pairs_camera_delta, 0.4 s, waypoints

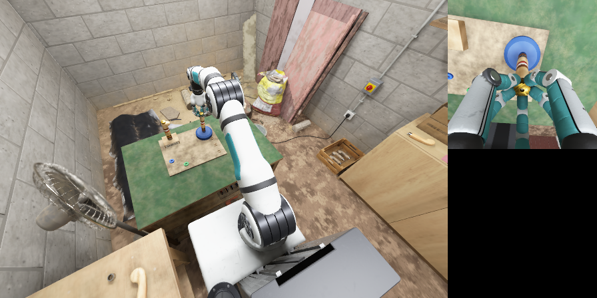R -138 -219 1008, 0 59 81, 94 28 -20, 20, tips 0 -18 146, 17 -6 145, 10 14 145, -11 15 145, -17 -6 145. Base. Camera 895, 0 -59 -81

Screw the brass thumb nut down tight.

position x=+0 y=+0 z=-1 rotation rx=-0.2 ry=+20.9 rz=+28.8 grip=+2 thumb thumb_x=+0 thumb_y=-1 thumb_z=+0 index index_x=+1 index_y=+0 index_z=+0 middle middle_x=+1 middle_y=+0 middle_z=+0 ring ring_x=+0 ring_y=+1 ring_z=+0 little little_x=-1 little_y=+0 little_z=+0 | base forward=+0 left=+0 turn_left=+0.0
